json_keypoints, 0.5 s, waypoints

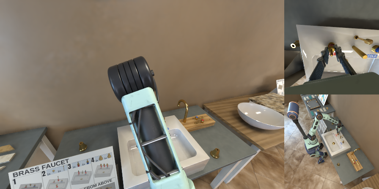R 518 -10 193, 0 1 -100, 33 -94 -1, 23. Base. Camera 7 110 764, 83 -24 -51, -28 -96 0
{"arm": {"points": [517.5, -11.3, 312.7, 510.7, 10.7, 193.0, 524.7, -29.8, 192.5]}, "base": [0.0, 0.0, 0.000]}

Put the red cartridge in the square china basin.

{"arm": {"points": [517.7, -10.3, 304.4, 514.4, 0.1, 184.5, 521.0, -19.1, 184.3]}, "base": [0.0, -0.1, 0.000]}
